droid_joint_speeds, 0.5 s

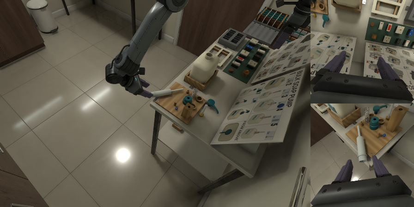R joints 10 1 114 51 22 -92 -8, 83 -382 852, 41 58 -71, 82 -58 0, 59. L joints 9 -4 -22 89 -2 -99 24, 458 73 1091, 0 0 -100, 0 100 0, 94. Torso joints 757. Base. Camera 423 -799 1505, -33 47 -82, 77 63 6

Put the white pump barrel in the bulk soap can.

[-0.06, 0.17, 0.13, -0.48, -0.12, 0.32, 0.05, 0.37, 0.00, 0.00, 0.00, 0.00, 0.00, 0.00, 0.00, 0.00, 0.000, 0.000, 0.000, 0.000]
